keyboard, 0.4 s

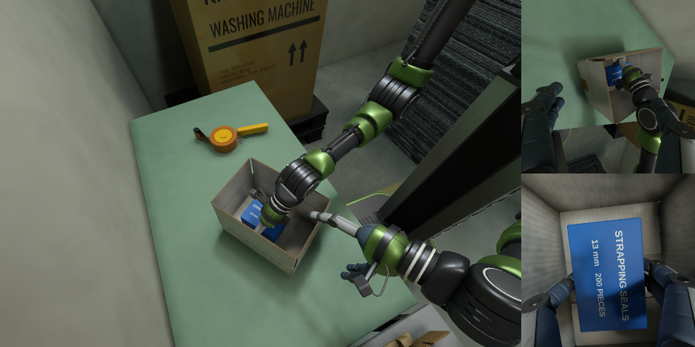R -24 701 283, -25 95 17, 57 0 82, 74, tips 0 -44 145, 12 46 147, -12 46 147. L 122 488 142, -49 81 32, -50 -57 65, 126, tips 0 72 146, 12 -71 147, -12 -71 147. Base. Camera 1553, -4 84 55, 100 5 0

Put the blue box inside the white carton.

R> f7 x15 L> a2 r6 s1 i6 q6 l4 x1
